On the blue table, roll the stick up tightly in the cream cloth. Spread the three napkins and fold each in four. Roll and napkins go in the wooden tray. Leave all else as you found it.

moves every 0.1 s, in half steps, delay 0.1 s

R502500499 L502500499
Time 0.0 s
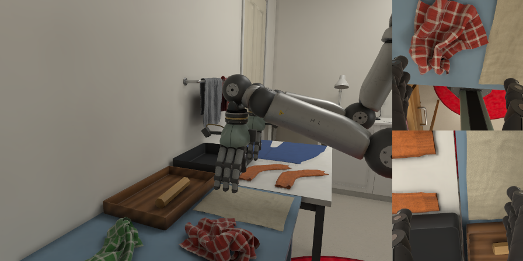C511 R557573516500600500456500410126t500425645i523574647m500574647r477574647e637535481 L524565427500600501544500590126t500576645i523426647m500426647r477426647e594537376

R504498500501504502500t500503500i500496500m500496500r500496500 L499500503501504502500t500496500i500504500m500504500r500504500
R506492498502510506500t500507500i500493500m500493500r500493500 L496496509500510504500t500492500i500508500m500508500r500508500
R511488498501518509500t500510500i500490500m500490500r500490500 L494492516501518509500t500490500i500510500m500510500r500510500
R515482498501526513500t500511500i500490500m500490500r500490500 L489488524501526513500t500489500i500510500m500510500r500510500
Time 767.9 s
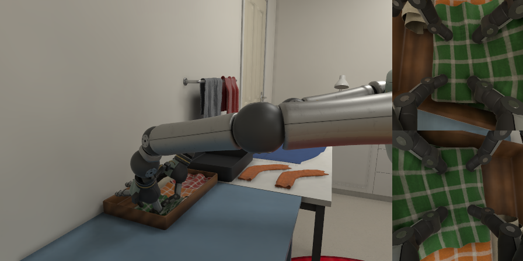C511 R465603471448581475418460541026t500477645i523603629m500521647r477599632e581530481 L457603455488582557582541460026t500522645i523398629m500479646r477397629e528523373

R505498503e499502496 L502500502
Re502504498
Re499504496
hold
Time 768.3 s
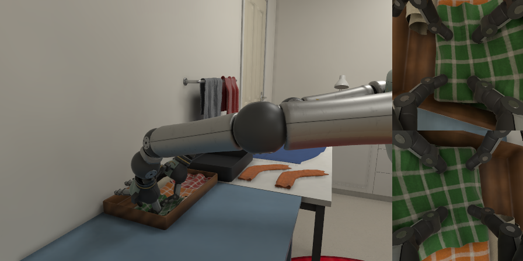C511 R464603472446581476419458540026t500477645i523603629m500521647r477599632e581529481 L456603456486581558581542460026t500522645i523398629m500479646r477397629e528523372

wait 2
R506500501500500502500 L500500502500500502500
R505500503501500504500 L498500502501500504500
R503498505503500505500 L499500504501500506500
R499498506504500507500 L497500505504500507500
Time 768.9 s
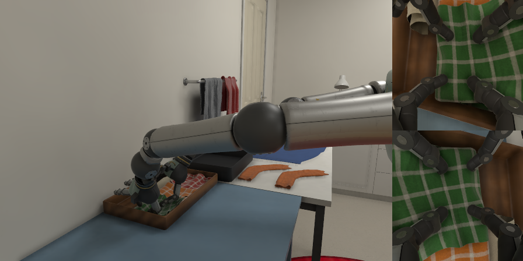C511 R464603472445580476419456540026t500478645i523603629m500521647r477599632e581528482 L456603456485580558581544460026t500522645i523398629m500479646r477397629e528524371

R498498502502500508500e501510496 L495500503504500507500
R498498502503500505500e502512489 L497500503503500505500
R501500504503502505500e501508494 L497498505503500505500
R501500504504500507500e502508498 L497498505504500507500
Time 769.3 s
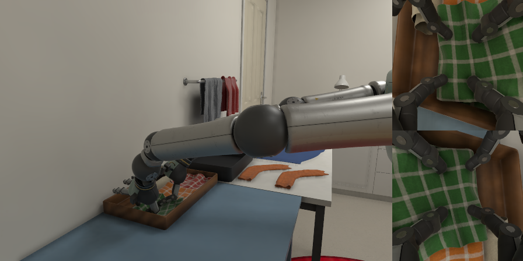C511 R462603473441578478421452538026t500478645i523603629m500521647r477599632e582529482 L454602457481578560578549461026t500522645i523398629m500479646r477397629e528525370

R501500506504500507500e502508500 L497500503504500507500
R503498503503500505500e500504498 L498500502501500506500
R504500501501500504500e500504498 L500500502501500504500
hold
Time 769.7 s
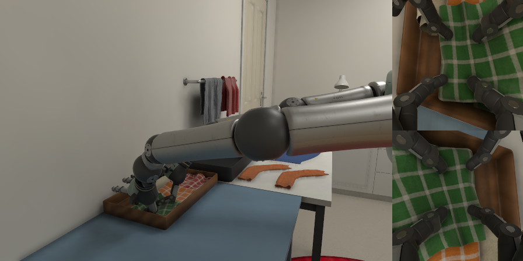C511 R461603474438576480424447537026t500478645i523603629m500521647r477599632e582530483 L453602458478576561576553462026t500522645i523398629m500479646r477397629e528525369

hold
Rt500499501
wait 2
R509500502
R511500502
hold
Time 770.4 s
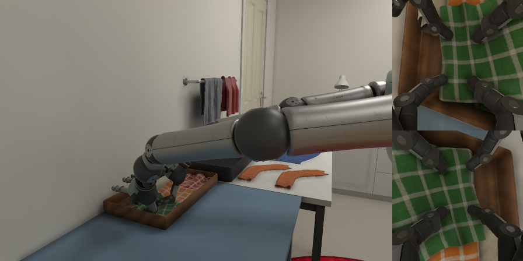C511 R461603474438575480424447538026t500477645i523603629m500521647r477599632e582529485 L453602458477575562576553462026t500522645i523398629m500479646r477397629e528526368

hold
Rt500499500
hold
L502500500
R506500499 L500500500
R505500497t500499500 L500500500
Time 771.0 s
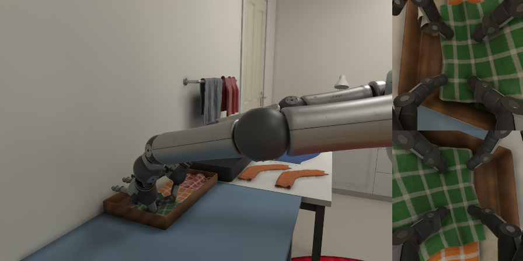C511 R461603474437575480424447538026t500477645i523603629m500521647r477599632e582529485 L452602458477575562576553462026t500522645i523398629m500479646r477397629e529526369

L498500498
R507500494 L497500497
L498502498
R505500495t500499500 L498502498
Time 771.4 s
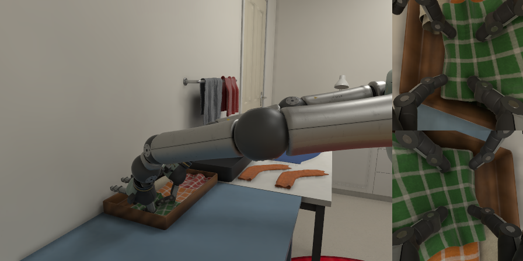C511 R461603473438576480424447538026t500478645i523603629m500521647r477599632e582529484 L451602457477576562576553462026t500522645i523398629m500479646r477397629e529526370

R505500497 L498500498
R507500496 L498500498
hold
hold
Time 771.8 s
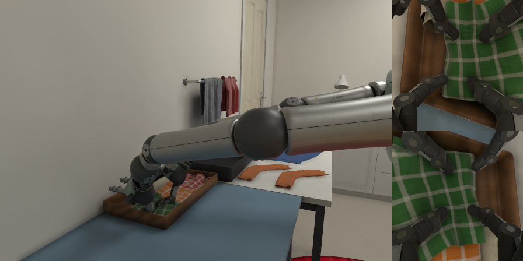C511 R461603472438575480424447538026t500478645i523603629m500521647r477599632e582529483 L450602457477576561576553463026t500522645i523398629m500479646r477397629e529526371

hold
R509496502t500501500m500498500 L504496499t500499500m500501500
R509490504500500502500t500505500m500495500 L504490499t500495500m500505500
R509484506 L504484501503502503500
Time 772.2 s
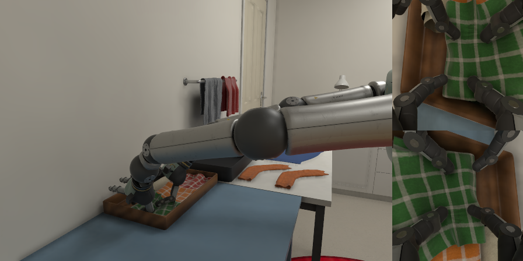C511 R461602472437575480424447538025t500478645i523603629m500521647r477599632e582527486 L450602457477576561576553463025t500522645i523398629m500479646r477397629e529525370

R510478508501500504500t500505500m500495500e504484528 L507480505t500495500
R508476509503500504500t500505500m500495500e504488520 L506478509501500504500t500495500m500505500
R506482511503500504500t500502500m500498500 L501480512501500504500t500495500m500505500
R501496512t500504499i500498501m500494498r500502498 L497494513503500504500t500499500m500502500
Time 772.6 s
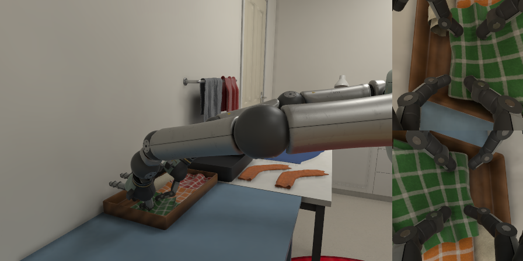C511 R461598474436574481425445537014t500483645i523603629m500515647r477599632e583524492 L451597458475574562574556463014t500517645i523398629m500485646r477397629e528524369

R497510513501500504500t500501500i500499500m500499500r500503497 L495510513503500504500t500495498i500502502m500507497r500502502
R499520506m500498500 L495520507t500499500i500499500m500501500r500499500
R503522503t500505499i500499501m500494498r500502498 L498522502t500496499i500501501m500506498r500501501
R504520501t500499500i500502499m500501500r500504496 L502522502t500494498i500503503m500509497r500505504
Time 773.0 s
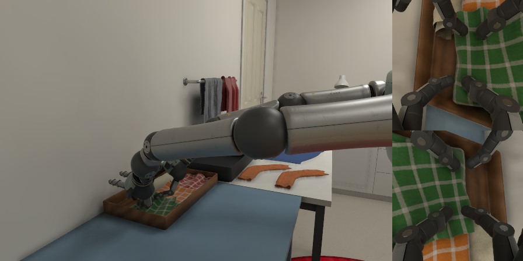C511 R460600476434573482426443536010t500485645i523601630m500512646r477599633e582527490 L449600461475573563573557464006t500513644i523398629m500489645r477397629e529526372

R504516501t500504499i500501500m500495498r500503497 L504518501t500501501i500500499m500499501r500501500
R506514499t500500501i500501499m500503502r500505496 L502514500t500502501r500496496
R506512501t500503499i500499501m500497499r500504497 L504512499r500496496
R506508501t500506498i500495504m500492497r500501499 L504510501
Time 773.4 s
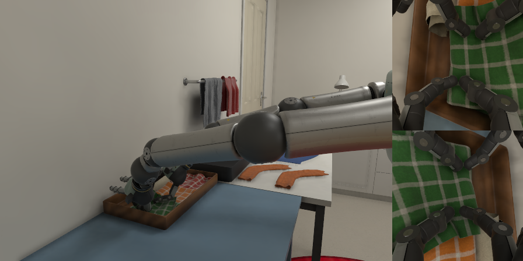C511 R460604476434573482426443536005t500487644i523602629m500510646r477599633e582531487 L448603461474573563573557464005t500512644i523399630m500490646r477402633e529529373

R506506501t500507497i500494505m500489495r500496503 L504506501i500499500r500496496
Rt500497502i500501499m500504502r500502498 Li500500501r500493494
Rt500495502 Li500500501
Rt500494503 Lt500502501r500496496
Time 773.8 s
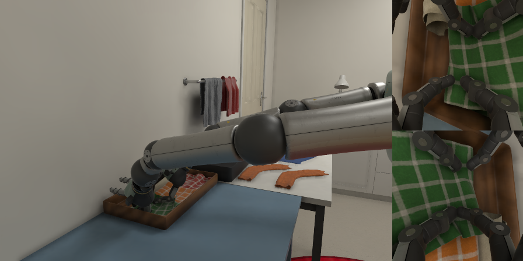C511 R460605476434573482426443536000t500490643i523599632m500507645r477599632e582532485 L449604461474573563573557464006t500512644i523397629m500489646r477401632e529529373

Rt500494502 Lr500498498
Rt500493502
Rt500493502 Lt500503501i500499499
R508498500t500490502m500503500 L504496501t500507501m500496500
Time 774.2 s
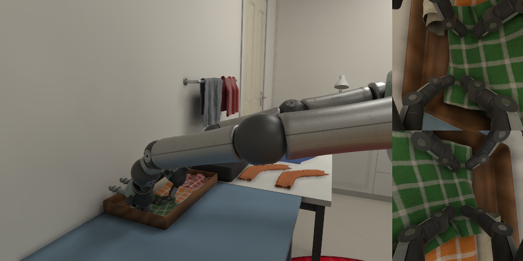C511 R460605476434573482427443536005t500488644i523602629m500512647r477602630e582532485 L449604461474573563573557464006t500512644i523399630m500489646r477397629e529529373

R510484500t500486502m500506500 L504482501t500512501m500493500
R512464499t500482502m500510500 L506462499t500516501m500490500
R516444497499500496500t500481500m500511500 L511444496497500497500t500513500i500498498m500489500
R522436495496500493500t500489499m500512500 L518434488497500495500t500510499m500488500
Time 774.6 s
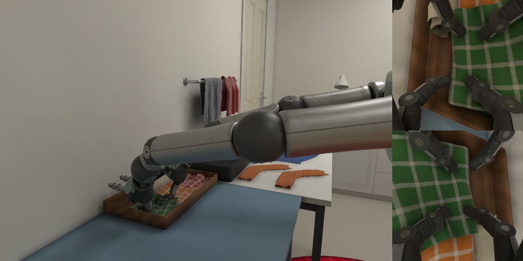C511 R461599476434573482426443537025t500475646i523602629m500518647r477602630e583524493 L449599460475573563574557463024t500523645i523399631m500481646r477397629e528525370

R529438494496500491500t500493499m500512500 L527434484496500493500t500509499m500488500e497450478
R536442496496500491500t500496499m500510500 L532442477496500491500t500507500m500491500
R540444496494498491500t500498500e512444530 L534444476496500489500m500494500
R543446499494500489500e512450528 L536446476494500489500
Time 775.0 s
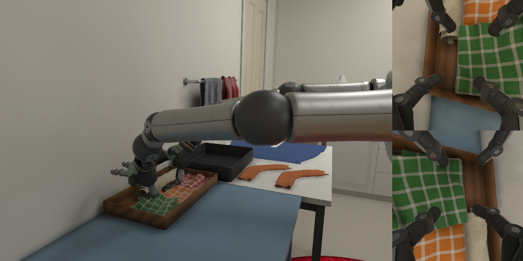C511 R466586474439577480423449538047t500466645i523602629m500531647r477602630e585512501 L455585456479577561577551462046t500533645i523399631m500469646r477397629e528514363

R545448501494500489500e514456528 L537446474494502489500
R550452504494500489500 L538452469494502489500
R551452508496500489500 L538452469496500489500
R549460508496498489500 L537460472496500489500
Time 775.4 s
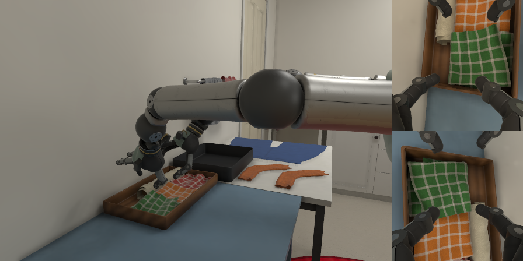C511 R476574475445580476419457541050t500465645i523602629m500533647r477602630e590502510 L462574450486581557581543460049t500534645i523399631m500467646r477397629e529507355

R538470506496498493500 L530470477496500493500
R528482504497500495500 L519482486497500495500
L509492494
hold
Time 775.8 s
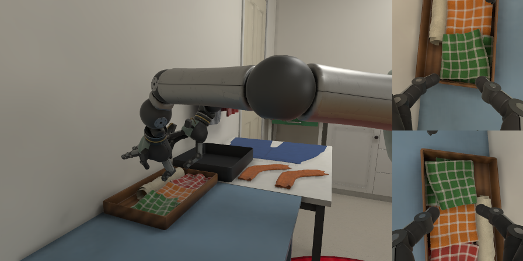C511 R483568476450582474417462541050t500465645i523602629m500533647r477602630e592499514 L467568445490583556583538459049t500534645i523399631m500467646r477397629e530504352

R502502502
hold
hold
hold
R500500502
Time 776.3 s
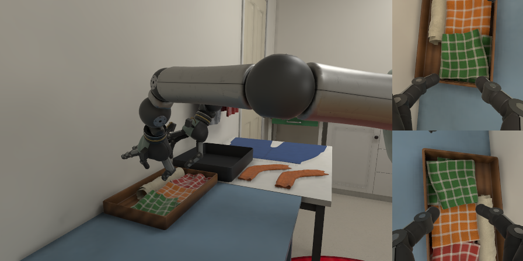C511 R483568476450583474417463541050t500465645i523602629m500533647r477602630e592499514 L467568445490583555583538459049t500534645i523399631m500467646r477397629e530504353

hold
R502502500
hold
hold
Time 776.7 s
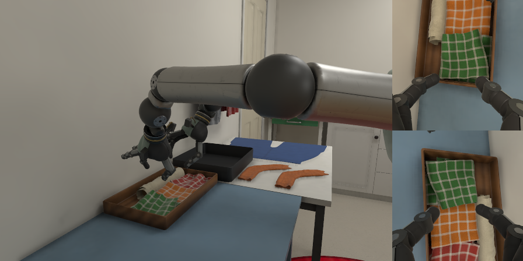C511 R483568476450583474417463541050t500465645i523602629m500533647r477602630e592499513 L467568445490583555583538459049t500534645i523399631m500467646r477397629e530504353

R500514500500500498500t500502500m500499500
R494528499499500496500t500505500m500495500
R489544498497500495500t500509500m500492500
R485554499497500495500t500511500m500489500
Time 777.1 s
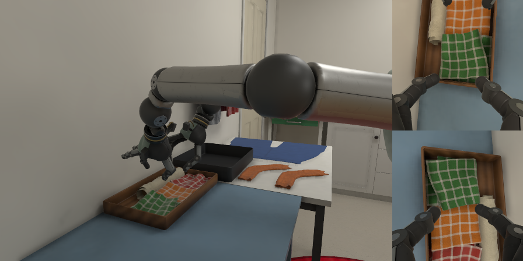C511 R481574475452584473416465542043t500469645i523602629m500529647r477602630e590503510 L467568445490583555583538459049t500534645i523399631m500467646r477397629e530504353

R486560501496500493500t500512500m500488500
R486558501496500493500t500513500m500488500
R484560501496500493500t500504500m500497500
R484558501496500493500t500505499i500498502m500493498r500499501e475548419 L504500499
